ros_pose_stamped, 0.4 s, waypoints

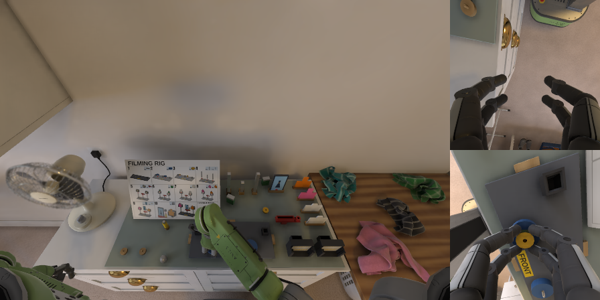R 350 50 53, 0 0 -100, 97 -26 0, 11, tips 19 -13 147, 18 13 147, -18 13 147, -18 -13 147. L 196 550 103, 0 0 -100, -99 -16 0, 59, tips 18 38 146, 18 -37 147, -18 -37 147, -18 37 147. Base. Camera 113 2 834, 72 0 -70, 0 -100 0
right_pose: {position: {x: 0.3498, y: 0.0504, z: 0.0532}, orientation: {x: -0.794, y: -0.608, z: 0.000, w: 0.000}}
right_gripper: {position: 0.0105}
right_thumb: {thumb_x: 0.0188, thumb_y: -0.0131, thumb_z: 0.1469}
right_index: {index_x: 0.0184, index_y: 0.0134, index_z: 0.1468}
right_middle: {middle_x: -0.0184, middle_y: 0.0125, middle_z: 0.1470}
right_ring: {ring_x: -0.0184, ring_y: -0.0132, ring_z: 0.1465}
left_pose: {position: {x: 0.1955, y: 0.5497, z: 0.1033}, orientation: {x: 0.763, y: -0.647, z: 0.001, w: 0.002}}
left_gripper: {position: 0.0586}
left_thumb: {thumb_x: 0.0179, thumb_y: 0.0377, thumb_z: 0.1464}
left_index: {index_x: 0.0184, index_y: -0.0368, index_z: 0.1466}
left_middle: {middle_x: -0.0184, middle_y: -0.0374, middle_z: 0.1466}
left_ring: {ring_x: -0.0184, ring_y: 0.0375, ring_z: 0.1468}
base: {forward: 0.0000, left: 0.0000, turn_left: 0.000}

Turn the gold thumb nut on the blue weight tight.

right_pose: {position: {x: 0.3496, y: 0.0509, z: 0.0529}, orientation: {x: -0.807, y: -0.591, z: -0.001, w: 0.002}}
right_gripper: {position: 0.0003}
right_thumb: {thumb_x: 0.0188, thumb_y: -0.0020, thumb_z: 0.1413}
right_index: {index_x: 0.0184, index_y: -0.0029, index_z: 0.1389}
right_middle: {middle_x: -0.0184, middle_y: -0.0037, middle_z: 0.1390}
right_ring: {ring_x: -0.0184, ring_y: 0.0021, ring_z: 0.1395}
left_pose: {position: {x: 0.1953, y: 0.5500, z: 0.1033}, orientation: {x: 0.763, y: -0.647, z: 0.001, w: 0.002}}
left_gripper: {position: 0.0594}
left_thumb: {thumb_x: 0.0179, thumb_y: 0.0376, thumb_z: 0.1464}
left_index: {index_x: 0.0184, index_y: -0.0372, index_z: 0.1467}
left_middle: {middle_x: -0.0184, middle_y: -0.0375, middle_z: 0.1466}
left_ring: {ring_x: -0.0184, ring_y: 0.0377, ring_z: 0.1466}
base: {forward: -0.0006, left: -0.0001, turn_left: 0.000}
